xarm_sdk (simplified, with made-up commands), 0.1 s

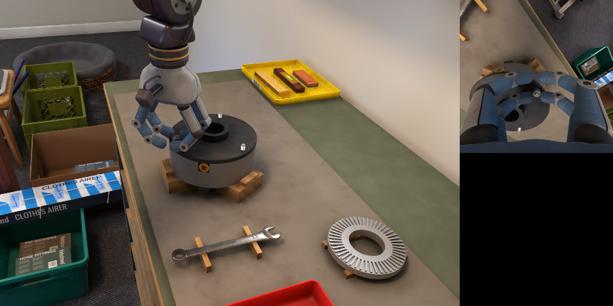R 743 196 104, 0 0 -100, -79 62 0, 6, tips 19 -12 130, 18 10 130, -18 13 131, -18 -12 130. Base. Camera 617 -377 483, 31 77 -56, 94 -35 4
arm.set_servo_cartesian([743.4, 196.1, 103.8, 179.8, -0.1, -128.2])
arm.set_gripper_position(41)
arm.move_thumb(18.9, -11.9, 130.2)
arm.move_index(18.4, 10.2, 130.2)
arm.move_middle(-18.4, 12.8, 130.6)
arm.move_ring(-18.4, -12.3, 130.5)
base.move(0.0, 0.0, 0.0)

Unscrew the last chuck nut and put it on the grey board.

arm.set_servo_cartesian([737.9, 202.3, 103.8, 179.8, -0.1, -155.2])
arm.set_gripper_position(104)
arm.move_thumb(18.9, -14.9, 130.2)
arm.move_index(18.4, 15.5, 131.0)
arm.move_middle(-18.4, 15.9, 130.8)
arm.move_ring(-18.4, -15.8, 130.9)
